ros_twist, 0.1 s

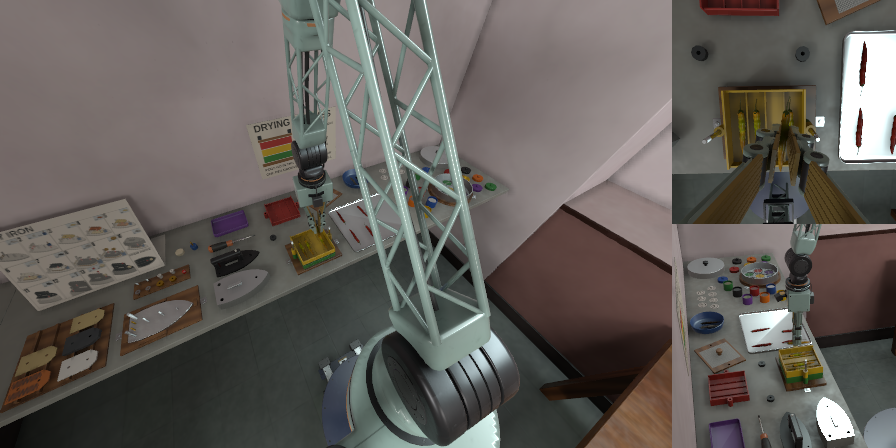R 609 -36 146, 0 -1 -100, -16 -99 1, 11. Base. Head -28 49. Camera 47 174 839, 58 -31 -75, -47 -88 0

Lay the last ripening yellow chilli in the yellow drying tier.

twist: {linear: {x: -0.016, y: 0.024, z: -0.163}, angular: {x: 0.00, y: 0.00, z: 0.30}}
gripper: {position: 0.010}
cmd_vel: {linear: {x: 0.000, y: 0.000}, angular: {z: 0.00}}
head: {pan: 0.00, tilt: 0.00}
